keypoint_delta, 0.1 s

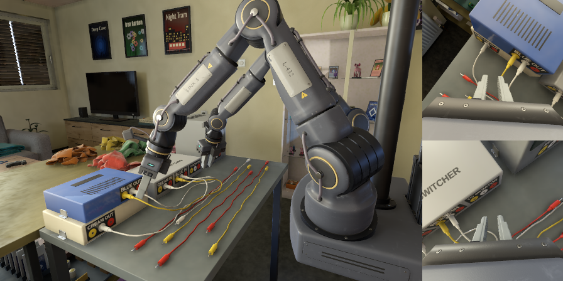R -24 348 994, -21 91 34, 86 1 51, 21. L -200 303 645, -41 91 -1, -3 -1 100, 21. Base. Camera 1180, 0 24 97, 100 2 0

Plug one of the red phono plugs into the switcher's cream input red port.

R514501513512500515518499503 L499500510496501482508500484 B500500500
